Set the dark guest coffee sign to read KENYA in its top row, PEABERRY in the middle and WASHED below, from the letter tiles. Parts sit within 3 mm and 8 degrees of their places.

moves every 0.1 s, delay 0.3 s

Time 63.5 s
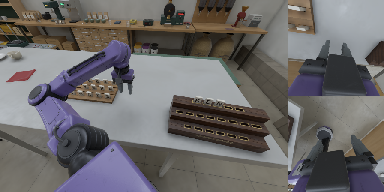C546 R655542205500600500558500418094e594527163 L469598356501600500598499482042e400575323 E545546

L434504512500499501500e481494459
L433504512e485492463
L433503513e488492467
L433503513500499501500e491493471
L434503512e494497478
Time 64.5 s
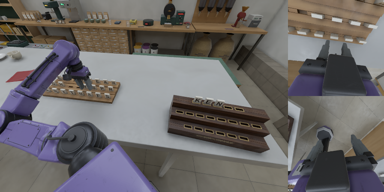C546 R655542205500600500558500418094e594527163 L410601367501600500599499484042e385576292 E545546

L436503512e501495506
L443504511e502498511
L451505509500499501500e504505512
L466507506
L479508504
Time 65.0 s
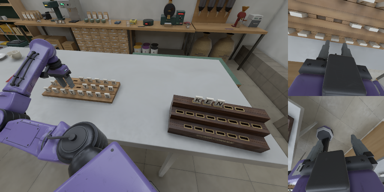C546 R655542205500600500558500418094e594527164 L381603372501600500599499486042e385574292 E545546

L490506502
hold
hold
L500500500
L500500500500499501500
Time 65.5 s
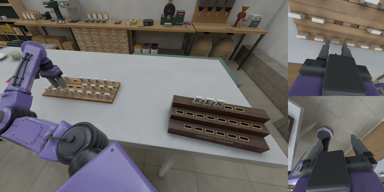C546 R655542205500600500558500418094e594527163 L369606374501600500599499486042e386577296 E545546

hold
hold
L499508500
L499516500
L499521500
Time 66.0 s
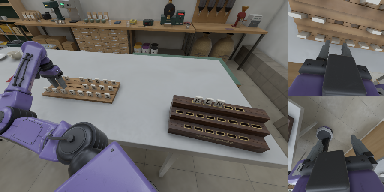C546 R655542205500600500558500418094e594527163 L368606374500600500599500487042e386577296 E545546

L500519500
L500514500
L501509500
L500504500
hold
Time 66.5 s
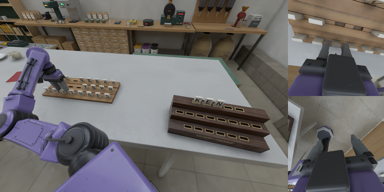C546 R655542205500600500558500418094e594527163 L368613374500600500599500487042e386580296 E545546

hold
L500500500501500500472
hold
hold
hold
L500498500
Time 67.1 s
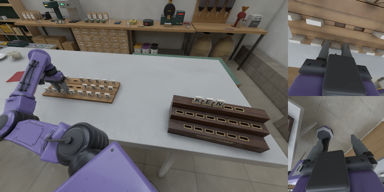C546 R655542205500600500558500418094e594527163 L368614374500600500599500487042e386581295 E545546

L500492500
L501484500
L505469499e499484504
L511457497e498474501
Re500500500 L526455495e498466495
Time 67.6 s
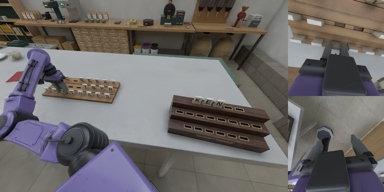C546 R655542205500600500558500418094e594527163 L368613374500600500599500487029e386581295 E545546

L541462492499501500500
L555475490
L562487488
L566495488
L566498487499501499500e500491495
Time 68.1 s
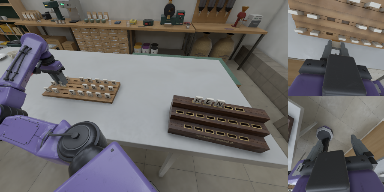C546 R655542205500600500558500418094e594527163 L379596372499600501599501487029e386570294 E545546

L567498487
L567499487
L567498487500501499500
L566498487
L567498487e505496519
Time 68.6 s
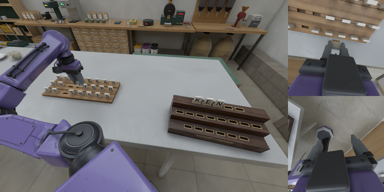C546 R655542205500600500558500418094e594527163 L408593367499600500599501486029e385563290 E545546

L567499488500501498500e507498525
L566499488e510498530
L566498488500501499500e513496534
L567498488
L567497487e522505547
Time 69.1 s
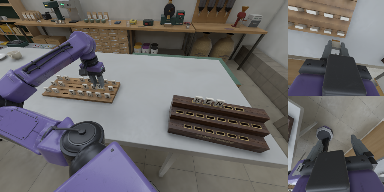C546 R655542205500600500558500418094e594527164 L438592361499600500599501484029e387559296 E545546

L567497487500501499500e527517553
L566497487e536526558
L566496487500501499500e545531559
L565495486e554529556
Re500499500 L565492484500501499500e559519549
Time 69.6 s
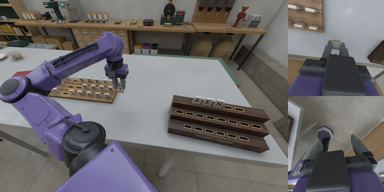C546 R655542205500600500558500418094e594527163 L468591356499600500599501483029e396560315 E545546

Re500499500 L565490483e560505541
L565486483e560491532
L564484483e559481525
L563481484500501499500e556472517
L562480485e556469511
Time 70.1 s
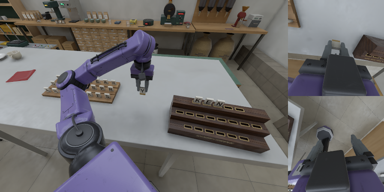C546 R655542205500600500558500418094e594527163 L497588349500600500598500482029e419570339 E545546

L561479485e554464504
L561478485500500499500e553462498
L561478485e553461492
L561479485500501499500
L562481486
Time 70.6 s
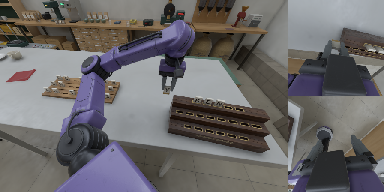C546 R655542205500600500558500418094e594527163 L526580342499600500598501481029e446558347 E545546

L563484485
L564488485e561491478
L565491485500501498500e562496474
L565496485e563502469
L565500486
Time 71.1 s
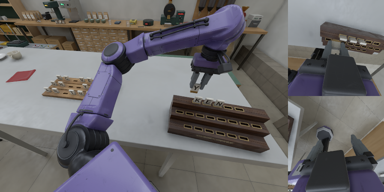C546 R655542205500600500558500418094e594527163 L554571335498600500598502480029e472543342 E545546

L562511486
L556521488
L541532491500501498500
L526535496e520522489
L512531500e507519503
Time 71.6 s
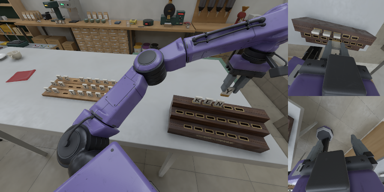C546 R655542205500600500558500418094e594527163 L580570329499600500598501479029e501542326 E545546

L504522502500500499500
L500511502
hold
L500501500
hold
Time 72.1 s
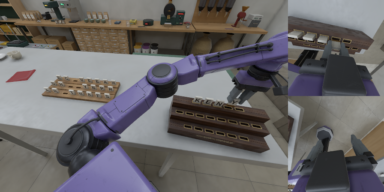C546 R655542205500600500558500418094e594527163 L592583326500600500597500478029e511550319 E545546

hold
hold
hold
hold
hold
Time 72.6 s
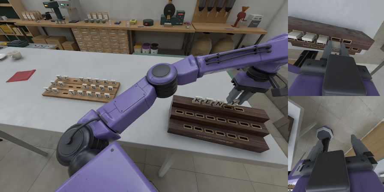C546 R655542205500600500558500418094e594527163 L592584326500600500597500478029e511551320 E545546

hold
L500501500
L499503501
L499505501
L499506501
L500506500
L500506500
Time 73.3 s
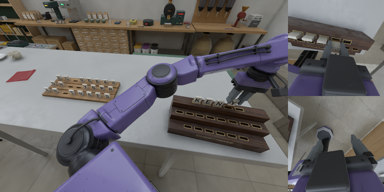C546 R655542205500600500558500418094e594527163 L592584326500600500597500478029e511551320 E545546

L500505499
L500506500
L499506500
L499506500
hold
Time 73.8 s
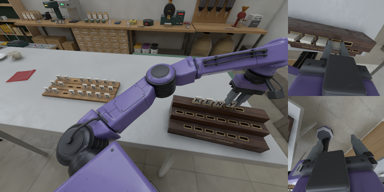C546 R655542205500600500558500418094e594527163 L592587326500600500597500478029e510552321 E545546

hold
L500501500500500500510
L500501500500500500507
hold
hold
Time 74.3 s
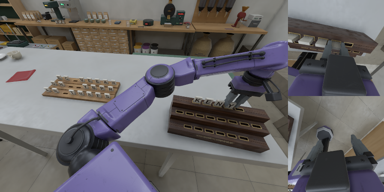C546 R655542205500600500558500418094e594527163 L592589326500600500597500478029e510553322 E545546

L500499500
L500493500
L499484500
L496468501e502486491
L491455502500500500506e500480490
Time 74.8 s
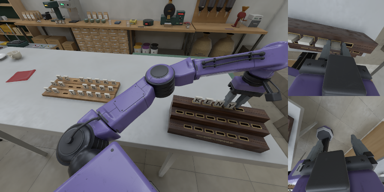C546 R655542205500600500558500418094e594527163 L592589326500600500597500478036e510553322 E545546

L478450505e487477503
L464455508500499500500e471476519
L449470513e453482536
L439485516e443489542
L434499518e437498543
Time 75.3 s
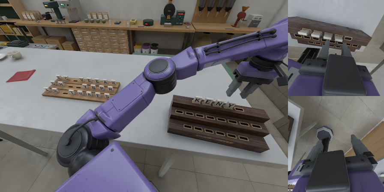C546 R655542205500600500558500418094e594527164 L587573327500600500597500478042e509546320 E545546

L434508517499499501500e436504538
L435515515e437510532
L437519514e438514526
L438524514e439519521
L439527515e440519515
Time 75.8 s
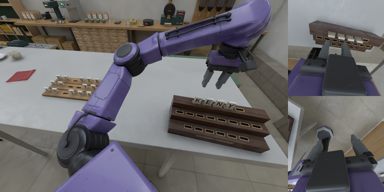C546 R655542205500600500558500418094e594527163 L561569334501600501598499479042e484542337 E545546

L439529515499499501500e440524511
L439530515
L439529514
L440528514500499502500
L439526514
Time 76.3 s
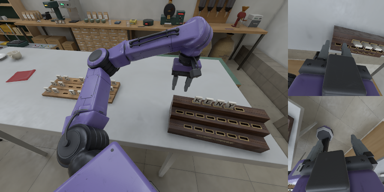C546 R655542205500600500558500418094e594527163 L533579340501600500598499480042e456550346 E545546

L438524515
L437521515500499501500
L436518515
L435514515
L435512515499499501500
